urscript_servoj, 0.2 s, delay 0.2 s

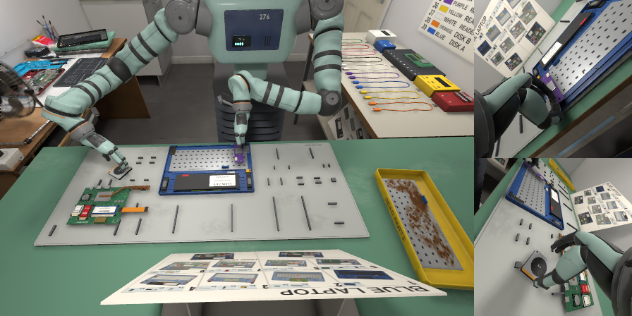R joints 16 58 6 82 120 -99 -36, 447 -450 49, 1 1 -100, 49 87 1, 65, tips 12 0 105, 18 78 106, 4 78 105. L joints 55 13 -76 114 66 -141 149, 343 -53 24, 0 0 -100, -100 -3 0, 3, tips 14 -27 90, 15 -48 91, 5 -38 53. Torso joints 241. Base. Camera 928 -59 581, -68 -1 -73, 1 100 -1
servoj([0.2782, 1.0042, 0.0976, 1.4301, 2.0958, -1.7219, -0.6242]) # right
rq_move(49) # right
set_thumb([0.012, 0.000, 0.105]) # right
set_index([0.018, 0.078, 0.106]) # right
set_middle([0.004, 0.078, 0.105]) # right
servoj([0.9595, 0.2240, -1.3194, 1.9901, 1.1530, -2.4574, 2.6059]) # left
rq_move(244) # left
set_thumb([0.014, -0.027, 0.090]) # left
set_index([0.015, -0.048, 0.091]) # left
set_middle([0.005, -0.038, 0.053]) # left
set_torso([0.241])
set_base([0.000, 0.000, 0.0000])

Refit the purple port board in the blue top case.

set_thumb([0.013, 0.000, 0.105]) # right
servoj([0.9619, 0.2304, -1.3415, 1.9679, 1.1079, -2.3960, 2.5778]) # left
rq_move(255) # left
set_thumb([0.015, -0.033, 0.088]) # left
set_index([0.016, -0.042, 0.088]) # left
